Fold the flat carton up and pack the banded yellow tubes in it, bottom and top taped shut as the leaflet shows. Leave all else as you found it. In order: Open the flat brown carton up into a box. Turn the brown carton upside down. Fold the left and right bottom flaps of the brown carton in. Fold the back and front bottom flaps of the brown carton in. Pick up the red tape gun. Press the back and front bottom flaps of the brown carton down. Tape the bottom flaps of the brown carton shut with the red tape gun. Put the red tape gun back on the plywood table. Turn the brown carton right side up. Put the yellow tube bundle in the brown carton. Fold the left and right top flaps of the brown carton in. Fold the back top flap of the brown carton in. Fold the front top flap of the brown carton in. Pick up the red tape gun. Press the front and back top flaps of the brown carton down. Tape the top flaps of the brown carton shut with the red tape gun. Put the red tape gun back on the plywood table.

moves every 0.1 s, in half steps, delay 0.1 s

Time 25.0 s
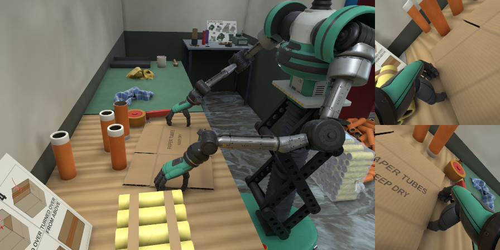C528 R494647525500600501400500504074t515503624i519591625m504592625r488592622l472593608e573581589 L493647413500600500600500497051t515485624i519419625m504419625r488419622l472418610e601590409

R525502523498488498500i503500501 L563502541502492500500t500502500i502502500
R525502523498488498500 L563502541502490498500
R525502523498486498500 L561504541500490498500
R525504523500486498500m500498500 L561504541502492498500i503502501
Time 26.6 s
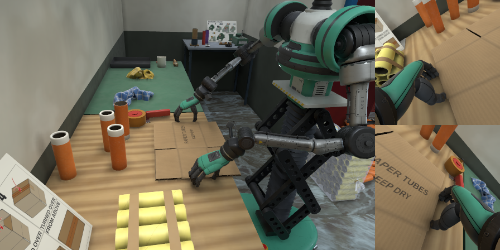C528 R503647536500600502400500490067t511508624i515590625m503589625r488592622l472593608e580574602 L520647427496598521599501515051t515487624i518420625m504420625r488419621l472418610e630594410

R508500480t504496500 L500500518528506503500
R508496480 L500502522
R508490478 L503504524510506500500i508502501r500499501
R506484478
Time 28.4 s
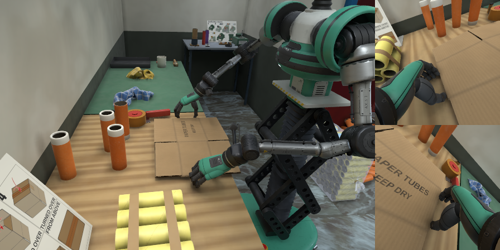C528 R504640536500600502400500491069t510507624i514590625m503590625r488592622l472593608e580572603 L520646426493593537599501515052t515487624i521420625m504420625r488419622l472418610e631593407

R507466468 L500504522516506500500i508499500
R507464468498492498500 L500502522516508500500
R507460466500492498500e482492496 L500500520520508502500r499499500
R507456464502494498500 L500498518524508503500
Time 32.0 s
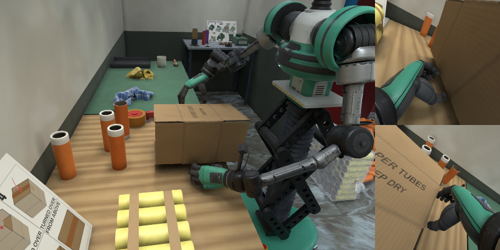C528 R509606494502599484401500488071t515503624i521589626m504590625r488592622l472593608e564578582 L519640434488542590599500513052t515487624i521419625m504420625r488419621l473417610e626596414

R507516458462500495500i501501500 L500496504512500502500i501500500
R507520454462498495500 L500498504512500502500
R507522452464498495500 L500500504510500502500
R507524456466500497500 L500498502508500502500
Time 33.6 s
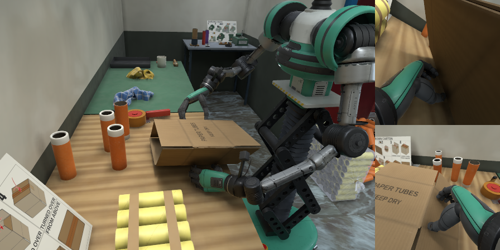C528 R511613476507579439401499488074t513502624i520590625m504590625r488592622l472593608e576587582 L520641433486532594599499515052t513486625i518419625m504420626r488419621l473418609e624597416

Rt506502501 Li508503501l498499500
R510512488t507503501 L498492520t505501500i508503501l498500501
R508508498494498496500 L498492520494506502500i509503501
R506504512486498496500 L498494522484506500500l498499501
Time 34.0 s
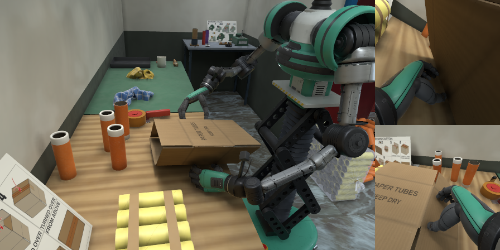C528 R511612476507578438401499488073t514502624i521591626m504590625r488592622l472593608e576587582 L520641433486532594599499515053t515487624i520419625m504420626r488419621l473418609e624597416

R501498532476498495500 L498496522470506499500i508504500l497499500
R497490548470498495500 L498500520460506497500t499500500
R493484560466498495500i500499500 L500504514454504495500t497499500i504502500l499500500
R493484564464498495500t498500500i499500499 L500506506454502495500t496499500i501500500
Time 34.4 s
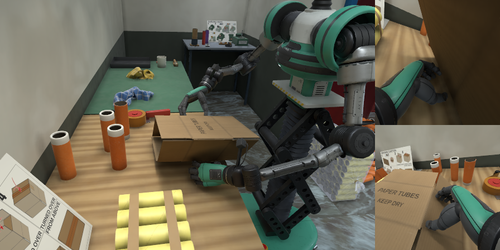C528 R511610483510566425401500487072t520504625i524590626m504590625r488592622l472593608e580584590 L519642436489553584599499513051t518488624i528423626m504420626r488419621l471417609e627596413

R491490566466498495500t497500500i498500499 L500506504454500495500i500499500
R493494556468498495500t496499500i498501500e483426562 L500506506456500495500i499498500l501500500
R497492528474496497500e453414545 L500504504468500497500i496497500
R498496516482498498500i499500500e437406527 L500502502480500498500i495498500
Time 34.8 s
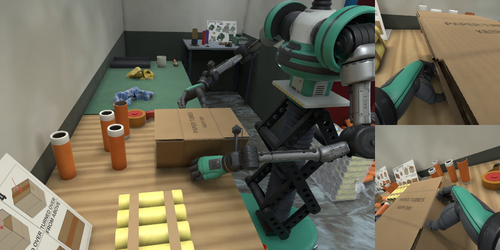C528 R510608495513546412401500486072t516504625i522591626m504590625r488592622l472593608e581572604 L520644436492577563599500513051t515487624i527422626m504420626r488419621l472417609e630593407

R491502530490504498500e442404521 L498500500488500498500i495498500
R489506540492506498500e462424515 L500502500488500498500
R493504532492504496500e478452506 L500502502488500498500i498499500
R500502522490500496500 L500500500488500498500i499500500
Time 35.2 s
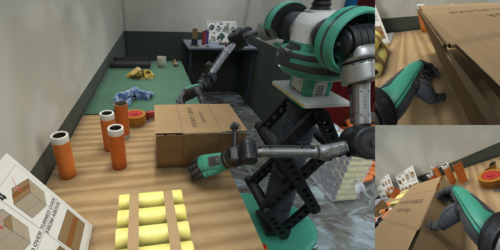C528 R508608500511538408401499488073t516503625i521591625m504590625r488592622l472593608e571554609 L519644436493583555599500513052t515487624i522420626m504420626r488419621l473417609e630593407

R499506530484498496500 L502500492490500498500
R497514542480498496500t499499500i500501500m500501501r500501500 L504500480t500501500i500498500m500498500r500499500l500499500
R497520542478498492500 L501494472510498498500t500502500r500498500l500498500
R497526532482500486500t500498500i500502500m500502500r500502500l500502499 L499486472526494493500l500499500
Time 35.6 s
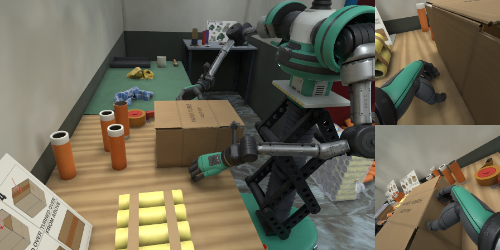C528 R507609507512527404401501487074t515502625i521591625m504591625r488592622l472593608e568549609 L520645433494586551599500513053t515487624i521419626m504419626r488419621l473416609e630592406

R496532516486502478500t500498500i500502500m500502500r500502500 L495476474546490489500t500506500i500495500m500495500r500494500l500497500
R496534506487504472500t500498500i500502500m500503500r500502500l500502499 L494468478564488485500t500502500i500499500m500499500r500499500l500498500
R496536500489504468500t500497500i500503500m500503500r500503500 L492464482574486482500t500506500i500494500m500494500r500494500l500495499
R496538500489504468500l500502499 L492464484576484482500t500502500i500498500m500498500r500499500l500498500
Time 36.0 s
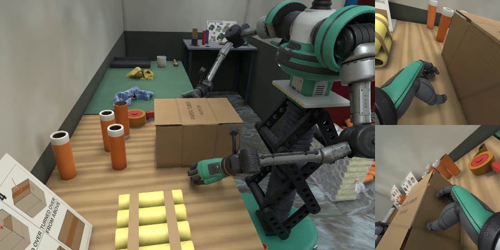C528 R507615511514514402402515488079t515500625i521593625m504594626r488594622l472595607e566551607 L519639429496563578597485518061t515491624i521416626m504415626r488415621l473413609e628591404

R498536498491502468500t500496500i500504500m500503500r500503500l500503499 L492466486576484482500t500507500i500493500m500493500r500493500l500496499
R498536498491502468500t500498500 L494466486574484484500t500502500i500498500m500498500r500498500
R498530500491502474500t500498500i500503500m500503500r500503500 L496472490562488487500t500507500i500494500m500493500r500493500l500494498
R500524500494502480500t500499500i500501500r500502500l500501500 L496478494548492489500t500509500i500492500m500491500r500492500l499492497
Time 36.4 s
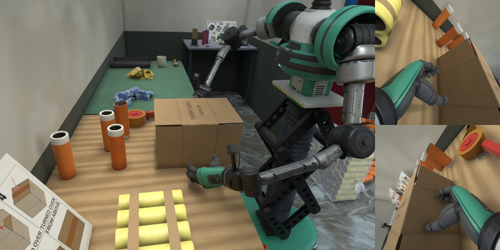C528 R506622510514503401408536488086t515496625i521598625m504597626r487597622l472598606e563553603 L517630427490516598592464515071t515496625i521410626m504410626r488409622l473409609e623593408

R500514500498502488500m500502500 L498488496528496493500m500492500l499493497
Lr500496500
hold
hold
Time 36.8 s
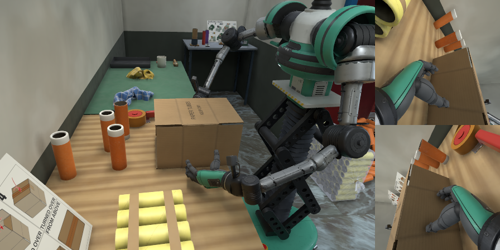C528 R506625510513500401410543488089t515495625i521599625m504599626r487599622l472598606e561554601 L516627427488500599590458511089t515505625i521402626m504401626r487401622l472402606e620594410

R498490518t500499500
R495480540500500498500i500501500m500502500r500501500l500502499e504474518
R491470566500500494500t500499500m500501500e509454528
R492462582500500492500t500498500i500502500m500501500r500502500l500503499
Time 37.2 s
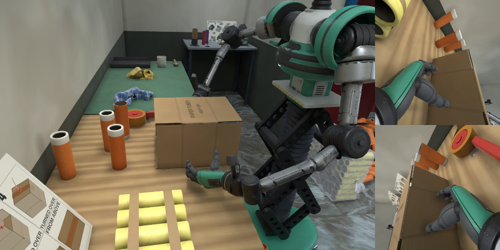C528 R505622516513500401411543489091t515494625i521599625m504600626r487600622l472598606e562552603 L517627427488500599590458511089t515505625i521402626m504401626r487401622l472402606e620594410

R490456590500500492500
R490458588500500492500m500501500l500502499e537464537
R492466572500498494500r500501500 L500498500
R495476554502498496500
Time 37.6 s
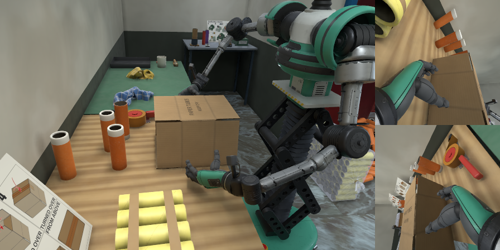C528 R503614534512500401413549489094t515492624i521601625m504601626r487601622l472601604e568542611 L517627427488500599590458511089t515505625i521402626m504401626r487401622l472402606e620594410

R497488528
R498494510
L500500500
hold
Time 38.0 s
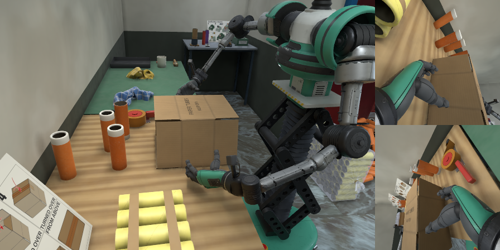C528 R503612539513500401414550489094t515493624i521601625m504601626r487602622l472601604e571540613 L516627427488500599590458511089t515505625i521402626m504401626r487401622l472402606e620594410

hold
hold
R498500498
R492500494500504502500
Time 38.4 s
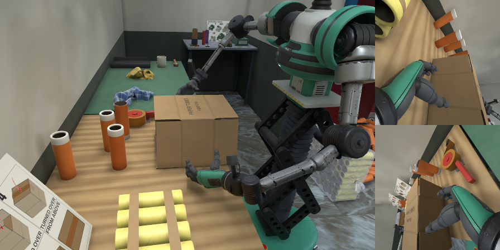C528 R503612539513500401414550489094t515493624i521601625m504601626r487602622l472601604e571540613 L517627427488500599590458511089t515505625i521402626m504401626r487401622l472402606e620594410

R484500490502506506500
R476500485504508508500
R468500481504510510500
R463502477506514510500e498524494
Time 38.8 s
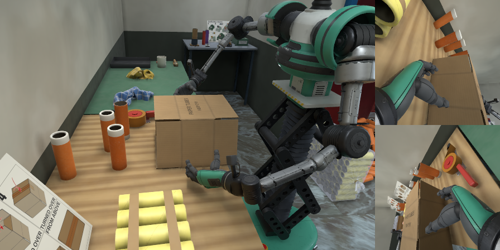C528 R499612537508503400412546494094t515493624i521601625m504601626r487602622l472601604e570541612 L517627427488500599590458511089t515505625i521402626m504401626r487401622l472402606e620594410

R457504473508516512500
R455506473510518510500
R453506471510520508500
R455510471512522506500e502536490
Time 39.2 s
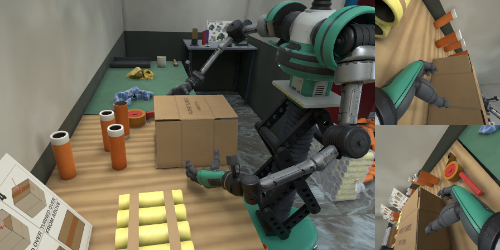C528 R489613531497509400408539506094t515492624i521601625m504601626r487602622l472601604e568545610 L517627427488500599590458511089t515505625i521402626m504401626r487401622l472402606e620595410

R461514473514520502500e508544490
R467520475514518496500
R474522479514516492500
R484526480512514486500
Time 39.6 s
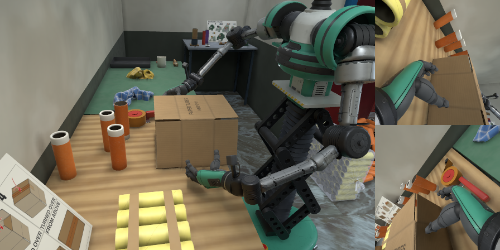C528 R481617526484518403410538522094t515492624i521601625m504601626r487602622l472601604e568553608 L517627427488500599590458511089t515505625i521402626m504401626r487401622l472402606e620595410

R494528484510510482500
R504528488508504480500e524548489
R514524492506498478500e528546489
R524520495502492478500e534546491
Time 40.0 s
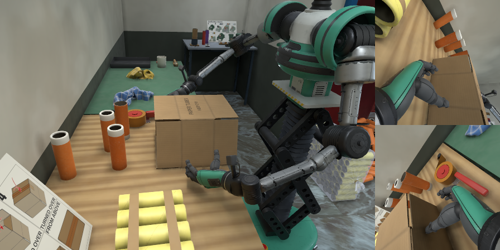C528 R480623523482526405417548529094t515492624i521601625m504601626r487602622l472601604e572563605 L517627427488500599590458511089t515505625i521402626m504401626r487401622l472402606e620595410

R532512499496490480500e538542491
R536506503492488482500e540538493
R538498509488484484500e542534495
R540492513486482488500e542532495
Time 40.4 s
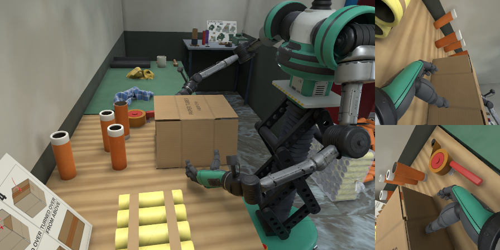C528 R488625523494524403423561520094t515493624i521601625m504601626r487602622l472601604e580571604 L517627427488500599590458511089t515505625i521402626m504401626r487401622l472402606e620594410

R538486519482484494500e544528495
R537480523482486498500e542524497
R535478527482488500500e540520497
R533478527482488502500e536518497
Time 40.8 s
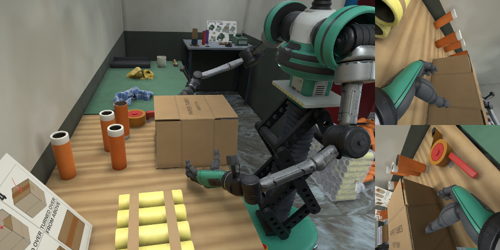C528 R496622527505513401425565504094t515493624i521601625m504601626r487602622l472601604e588577603 L517627427488500599590458511089t515505625i521402626m504401626r487401622l472402606e620594410

R527478527484490504500e532512497
R523482525486492504500e526510497
R516482522490494504500e522508498
R512488516492496504500e516506498
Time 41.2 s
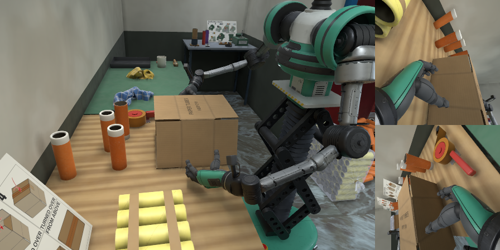C528 R502617533511502401423563493094t515493624i521601625m504601626r487602622l472601604e595579603 L517627427488500599590458511089t515505625i521402626m504401626r487401622l472402606e620594410

R508494508
hold
hold
hold
R500506490498498500500 L500498512500496494500i500499500r500499500l500498499
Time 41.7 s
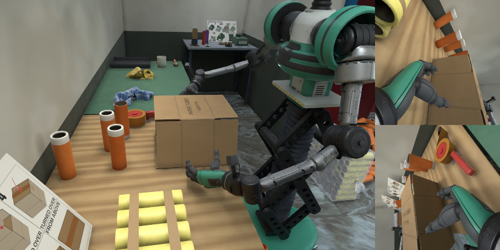C528 R503616534512500401422562490094t515493624i521601625m504601626r487602622l472601604e597580603 L517627427488500599590458511089t515505625i521402626m504401626r487401622l472402606e620594410

R502516478496494500500 L499498528498492490500t500501500i500498500m500499500r500498500
R503528464492490498500 L497498546496488484500
R503534454490488498500 L495500558496486478500t500502500i500499500m500498500r500498500l500498499
R503538450490486498500 L495498562495486476500r500499500
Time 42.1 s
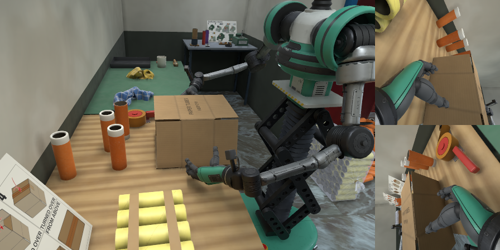C528 R504619530516497401423562485094t515493624i521601625m504601626r487602622l472601604e595583599 L516627432483503599586452516091t515506624i521400626m504401626r487400622l472401605e625595411

R503536450492486500500 L495496562496486478500i500499500
R503528456494490500500 L497496554496488484500
R503518464496494500500 L497498542498492488500
R503510474 L499498528
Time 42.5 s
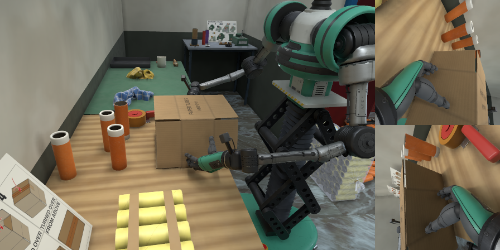C528 R505625520525490404425560474094t515493624i521601625m504601626r487602622l472601604e590589589 L515627444474509596576441526094t515508624i521398626m504399626r487399622l472399604e630595411

R502502484 L498498518
R502498492
hold
L500502508
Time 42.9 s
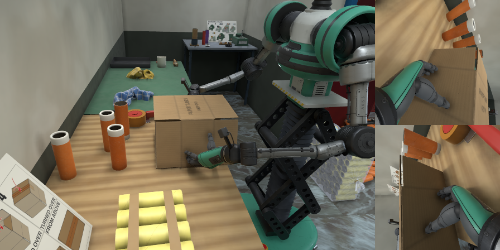C528 R505627517526490404425560474094t515492624i521602625m504601626r487602622l472601604e589590587 L514626448472511595574439529094t515508624i521399626m504398625r487399622l472399604e630595411

R502500494
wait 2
R502500496498498498500i499499501
R502496496 L500498508
R502492494 L500492508
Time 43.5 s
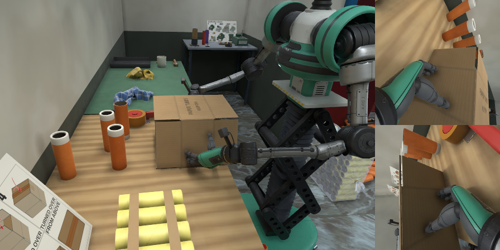C528 R505627517525490404425561474094t515492624i521602625m504601626r487602622l472601604e589590587 L514626448472512595574439529094t515508624i521399626m504398625r487399622l472399604e630595411

R502474494t501500500 L500476508m499502501
R504456496i499498500 L500458506
R504442496500498496500 L502446506504502496500t501496501i500501500
R504442494500498488500 L502442506504502488500t501488502i499505501m501505501
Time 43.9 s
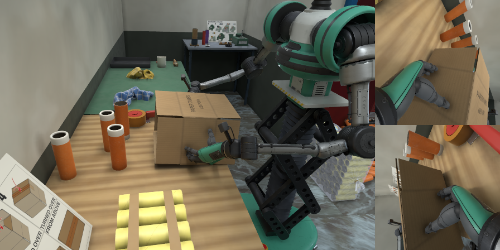C528 R505621517525490404425561474094t515492624i521601625m504602625r487602622l472601604e590589590 L514621448472511595574439529095t514508624i521399626m503396625r487399622l472399604e631594410

R498442492501496476500i500499500 L500440504505502476500t501482503i499508502m501507501
R496442492503496466500m500499500 L496442504507502468500
R496442496505498462500 L498442502507500462500t500496500i500503500
R498444496505498460500 L498446500507500460500t500505499i500499499m500500499
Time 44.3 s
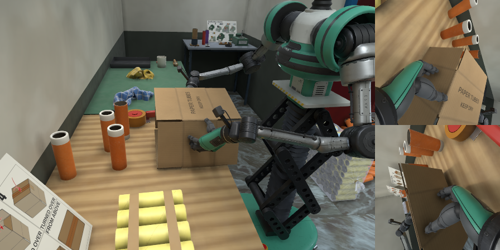C528 R504609515525487404438574474094t515492624i520600625m504602625r487602622l472601604e588583596 L514609449474513596561426527072t515491627i520406628m504402626r487399622l472399604e628591404

R498450494505498462500t499500500i501501500 L500450502507500462500t500517497i501492498m500496499
R498458492505498462500 L498458504507500462500
R498474492505498462500 L498474504507500462500t500510498m500497500
R498488492505498462500 L498488504507500460500
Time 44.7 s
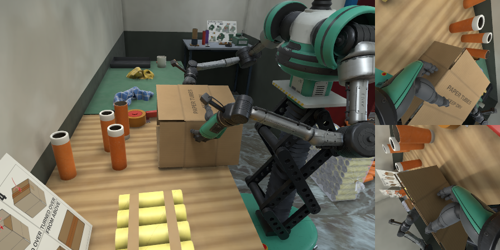C528 R504600514521485404462590477094t515492624i521601625m504602625r487602622l472601604e583577600 L514600449477516596537410524092t515505625i521400626m504397625r487399622l472399604e619587398

R498496492505498462500 L498494504507500462500
R498496492505498462500 L498496504507500462500
R496496492507498462500 L498496504507500462500m501502501
R500496494507500462500 L498496502507500462500m501503501
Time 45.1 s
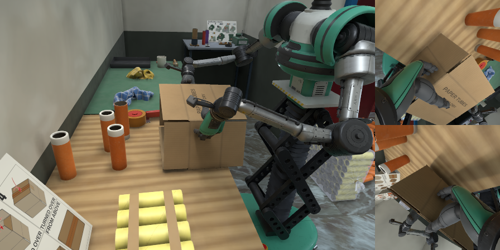C528 R503599513518483403489597481094t515492624i521601625m504602625r487602622l472601604e577575599 L514599450481517597510402519095t515507624i521399626m504396625r487399622l472399604e610585397

R500498494505500460500m501498500 L496496502507500462500
R498498494505498460500 L500496504507498462500m500503501
R498500494505498462500 L500500504507498462500
R496502494507498462500 L496504500507500462500m499502500
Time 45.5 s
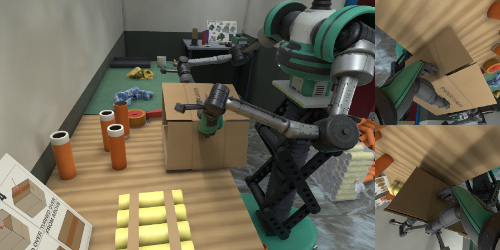C528 R502598512514483402517598486094t515492624i521601625m505601625r487602622l472601604e571573596 L514598450485518597483403515093t515507624i521399626m505398626r487399622l472399604e601583398

R498510494507498462500m499499501 L498512502509500462500m499502500
R496514492507498462500 L500516502507498462500
R498518492507500462500 L498520502507498462500
R498518494507500462500t501501500 L496518502507500462500m500499500
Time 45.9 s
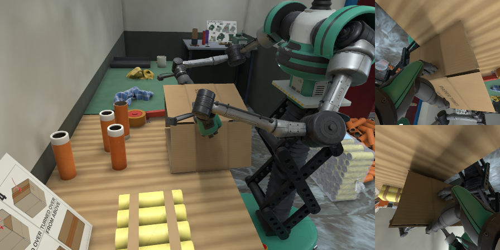C528 R502601511511485402543590491095t514491624i521601625m504602625r487602622l472601604e566573591 L514601450488516598456411510092t515507624i521399626m504401626r487399622l472399604e593581401

R498520494505498466500 L498522502507500468500
R498522492503498474500 L500522504505498474500m500498500
R500524492502500484500t503502501 L500526504504498484500i500501500
R504528494t503503501m499498500 L500526504
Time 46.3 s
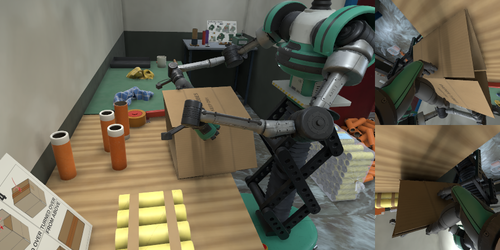C528 R501605510509487401561579495096t513490623i521601625m504601626r488603621l472601604e561573585 L513605450491515599437422506094t515507624i521398625m504399626r487399622l472399604e586579405

R504524496t504504501r499498500 L500524504i500501500
R502516496r499497500 L498518504
R500508496t503504501 L498510502
Rr499497501
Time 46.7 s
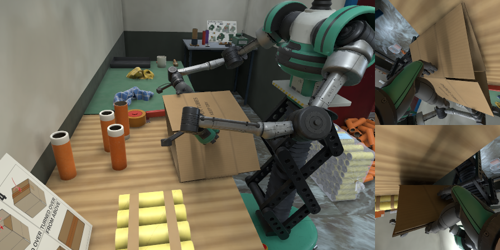C528 R501610510509487401563578495094t516492624i521601625m504600626r488603621l472601604e560574583 L513609451491514599436423506093t515507624i520399625m504399626r487399622l472399604e586580406

Rt501503501m500501500 L500502502
Rr498496501 Li502499500
Rt500503501
L498502500
R496498496 L490502500i502500500
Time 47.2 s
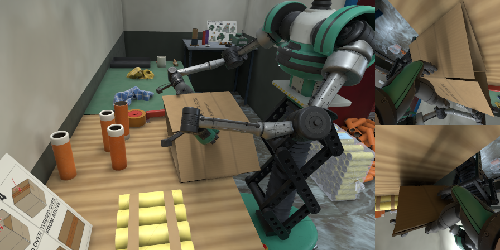C528 R501610510508487401563578495094t516492624i521601625m504601626r488602621l472601604e560574583 L513609451491515599436423506093t515507624i520399625m504399626r487399622l472399604e586580406

R490498494t500504501r499496501 L482500500e484488498
R482500494 L470500499e472476497
R476500493t499503501 L462500495e464468501
R474500495t499502501r500497501 L458500495e458464507
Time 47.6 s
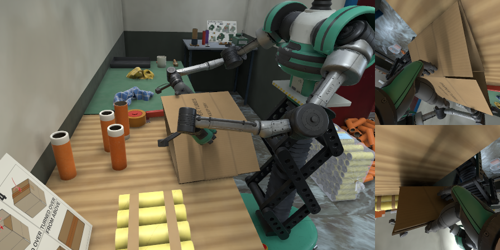C528 R499610509509486401563578495093t516493625i521601625m504601626r487601622l472601604e559574581 L510609450491514599436423506094t515507624i521398625m504399626r487399622l472399604e582577406

R474498495 L458500495e456466515
R474500495 L458500495i502501501e455468523
R474498495t499501500 L458498497500500502500i502501501e453468529
R476500495t499500500 L462498495500500504500e461468525
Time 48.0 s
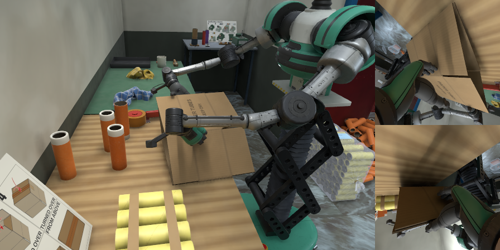C528 R494610509509486401563578495092t515494625i521601625m504601626r487601622l472601604e554571575 L501610449491514599436423505094t515507624i521398625m504399626r487399622l472399604e573570409

R480500494r500498500 L472498489498498508500e476476513
R488502496t500499500r500499500 L490492478498498518500i501501500e510500484
R496502498 L507488470497500526500i500501500e541522459
R502506500 L519490464495500528500
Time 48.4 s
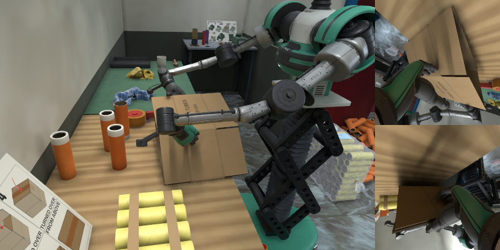C528 R490610508509486401563578495092t514494625i521601625m504601626r488601622l472601604e550568569 L495609447491514599441419506093t515507624i522400626m504399626r487399622l472399604e568565412

R502504498t501499500 L521488464497498530500
R500504500r499499500 L519486464497498530500i500499499
R498504502r499500500 L519490464497500532500i499498499
R498504504 L521494462497500534500
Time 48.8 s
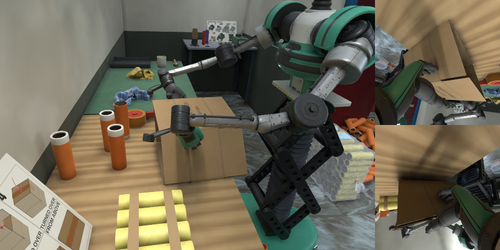C528 R490611508509486401563578495093t515493625i521601625m504601626r488601622l472601604e549569568 L499606439487515598460409508092t515507624i522401626m504399626r487399622l472399604e580571401

R500504506 L523500459497500536500
R500504506r500501500 L525502459495500536500
R500502508r501501500 L525504459495500538500
R500502508 L525504459495500538500
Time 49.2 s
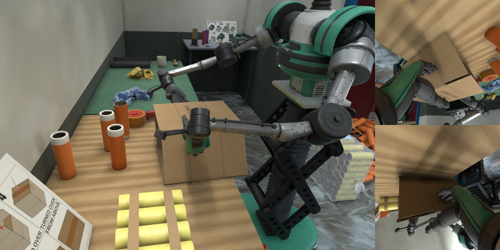C528 R489612509508486401563578495093t515493624i521601625m504601626r487601622l472601604e549568567 L503606431484514598484402511093t515507624i521399625m504399626r487399622l472399604e593574393

R500502510 L523504459495500536500
R500502508 L519502466497500530500
L513500476498500522500
R498500502 L508500488
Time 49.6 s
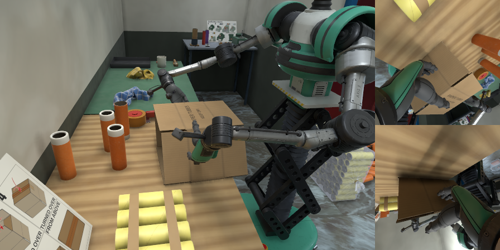C528 R489613510509486401563578495093t515493624i521601625m504601626r488602622l472601604e549568567 L508607423480513597509402515093t515507624i521399625m504399626r487399622l472399604e605575389

L504500496500500504500
L500500500
hold
hold
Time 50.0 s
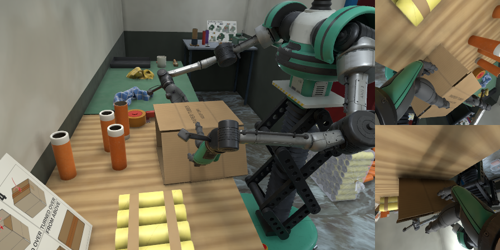C528 R489613511508486401563578495093t515493624i521601625m504601626r488602622l472601604e548568567 L509607421480512597515402515093t515507624i521399625m504399626r487399622l472399604e608575388

hold
R506502506500498516500t500502501i500498501r500499500l500499500 L508512498498500512500t500499500i500501500m500501499r500501500
R510504514501494534500t500509502i500494501m501498500r500497500l500498501 L516526496499502528500t500497500i500503500r500502500l500502501
R519506524501490556500t500503500i500497500m500497500 L528542493499506548500t500495501i500503501m500500499r500503500
